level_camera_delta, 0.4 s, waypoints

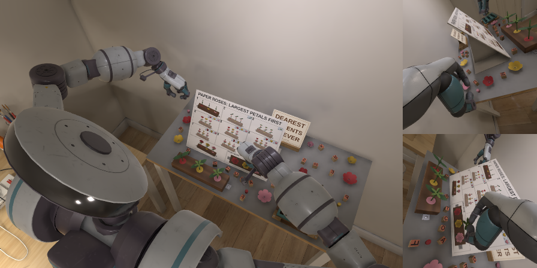R 125 1068 581, 19 97 13, -47 -3 88, 0, tips 24 42 134, 28 67 135, 9 55 85. L -199 1085 981, 1 100 1, -95 0 30, 9, tips 24 -37 133, 26 -79 135, 8 -54 92. Base. Camera 1200, -6 82 57, 100 8 0

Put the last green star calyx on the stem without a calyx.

R350493541502502499500t500502499i500499500m500500500 L500501500500500500501t500500500i500500500m500500500 B500500500
